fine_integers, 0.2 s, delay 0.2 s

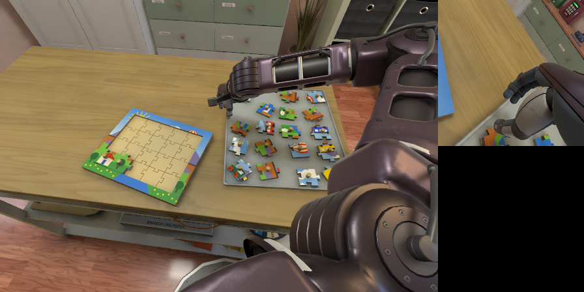R 467 -312 80, 0 0 -100, 96 -29 0, 30, tips 12 18 104, 20 61 105, 6 61 106, -8 34 56, -18 32 50. Base. Head -34 55. Camera 110 -44 534, 47 -32 -82, -57 -82 0
46711,-31194,8010,-25167,-18738,39,3046,1209,1774,10438,1960,6059,10535,569,6101,10557,-807,3358,5554,-1830,3245,4994,0,0,0,-6018,9577

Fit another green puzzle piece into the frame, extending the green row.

45253,-41462,7853,-26092,-17475,65,3049,1220,1824,10441,1994,6111,10529,572,6104,10559,-807,3358,5565,-1805,3245,4935,-9,-2,0,-6013,9576
